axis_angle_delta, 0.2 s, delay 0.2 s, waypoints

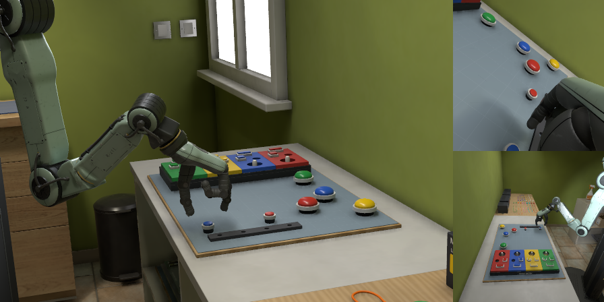R 490 -88 74, 0 1 -100, 94 33 0, 39, tips 19 16 149, 20 95 150, 8 53 89, -13 48 79. Base. Camera 678 -1611 572, -9 97 -24, 100 8 -5

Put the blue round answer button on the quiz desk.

position: 0.1 0.0 -0.9; rotation: -0.91 -0.33 0.24 0.2; gripper: 3.2; thumb: 0.0 0.5 0.0; index: 0.0 -0.5 0.0; middle: 0.0 0.0 0.0; ring: 0.0 0.0 -0.1
base: 0.0 0.0 0.0
